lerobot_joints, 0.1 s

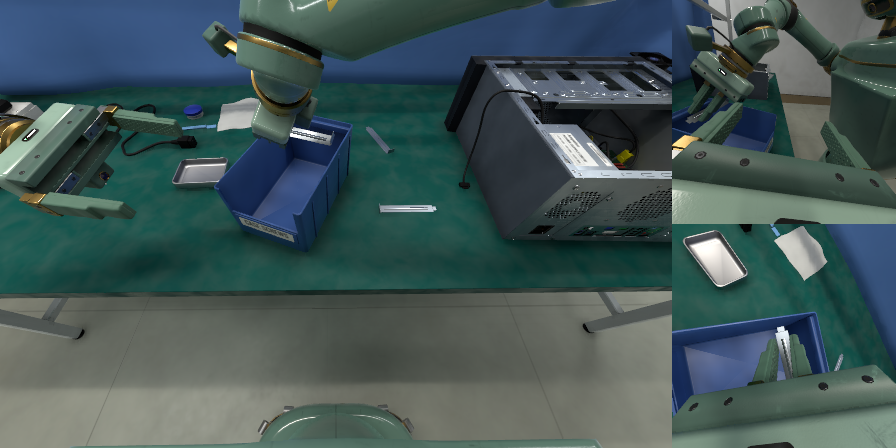R joints 140 1 -114 92 -116 62 8, 620 90 148, 58 22 -78, 80 -33 50, 17. L joints 40 54 -2 113 -66 94 -92, 452 212 212, -12 -99 -7, -99 13 -11, 110. Torso joints 132. Camera 241 -1 398, 56 -1 -83, -1 -100 0
{"right_j1.pos": 140.0, "right_j2.pos": 0.8, "right_j3.pos": -114.3, "right_j4.pos": 91.7, "right_j5.pos": -115.8, "right_j6.pos": 62.1, "right_j7.pos": 7.7, "right_grip.pos": 15, "left_j1.pos": 40.0, "left_j2.pos": 54.2, "left_j3.pos": -2.2, "left_j4.pos": 113.1, "left_j5.pos": -66.1, "left_j6.pos": 93.6, "left_j7.pos": -92.4, "left_grip.pos": 100, "t1.pos": 131.6}

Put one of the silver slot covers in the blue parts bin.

{"right_j1.pos": 134.7, "right_j2.pos": 0.3, "right_j3.pos": -117.4, "right_j4.pos": 90.4, "right_j5.pos": -121.3, "right_j6.pos": 58.8, "right_j7.pos": 12.1, "right_grip.pos": 0, "left_j1.pos": 40.0, "left_j2.pos": 54.1, "left_j3.pos": -2.3, "left_j4.pos": 113.1, "left_j5.pos": -66.1, "left_j6.pos": 93.6, "left_j7.pos": -92.4, "left_grip.pos": 100, "t1.pos": 131.5}
